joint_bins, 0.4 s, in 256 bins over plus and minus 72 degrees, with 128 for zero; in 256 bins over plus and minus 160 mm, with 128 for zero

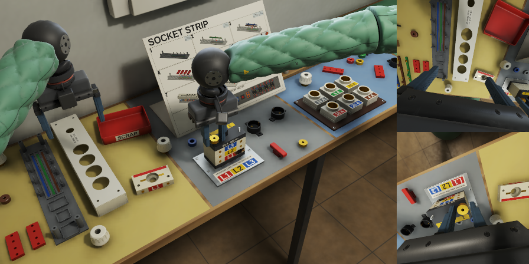R joints 119 25 -109 99 -66 80 69, 756 3 104, 0 0 -100, 4 100 0, 33. L joints 118 43 -104 83 109 -97 38, 869 306 201, 0 0 -100, 0 -100 0, 110. Torso joints 457. Camera 148 323 747, 68 -31 -67, -46 -89 -5

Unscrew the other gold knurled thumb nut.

137 125 117 128 136 120 210 77 128 128 128 128 128 128 128 255 128
